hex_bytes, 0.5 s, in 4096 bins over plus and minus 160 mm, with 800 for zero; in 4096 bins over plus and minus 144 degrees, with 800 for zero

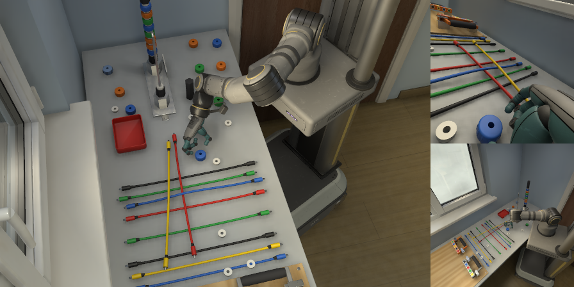R -51 1316 879, 27 90 -35, -79 0 -62, 30, tips 13 10 91, 13 68 92, 5 37 62. Base. Camera 1344, 0 82 57, 100 0 0

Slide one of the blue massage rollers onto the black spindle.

80581A8D0800800800C1080B84F80081578F802800800800800800800
